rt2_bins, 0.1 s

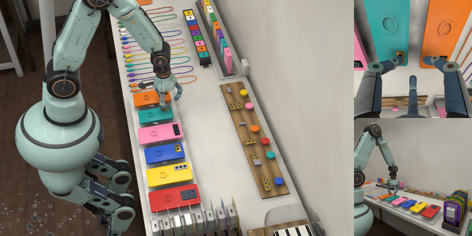R 335 28 70, 4 8 -100, 41 91 9, 51, tips 0 -33 148, 29 17 147, -29 17 146. Base. Camera 209 -1424 1458, 8 69 -72, 98 -17 -6

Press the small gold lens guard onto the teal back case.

0 137 127 135 126 129 121 137 128 126 128 129 129 128 127 129 128 128 128 128
